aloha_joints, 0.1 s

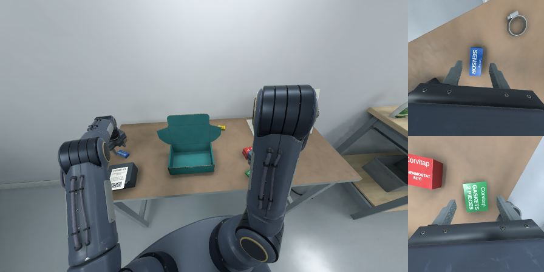R joints -31 27 -74 128 7 21 34, 300 -413 62, 5 -21 -98, -98 -22 0, 82. L joints -10 64 -32 49 1 60 42, 686 270 62, 15 15 -98, 72 -70 0, 54. Torso joints 545. Base. Head -20 46. Camera 49 -28 699, 65 -24 -73, -34 -94 0
[-0.183, 1.125, -0.560, 0.850, 0.011, 1.043, 0.734, 0.49, -0.533, 0.465, -1.297, 2.240, 0.123, 0.366, 0.595, 0.74, 0.545, 0.000, 0.000, 0.000, -0.350, 0.811]

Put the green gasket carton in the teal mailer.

[-0.183, 1.125, -0.559, 0.851, 0.011, 1.041, 0.733, 0.49, -0.391, 0.497, -1.156, 2.248, 0.158, 0.284, 0.559, 0.74, 0.544, 0.000, 0.000, 0.000, -0.350, 0.811]
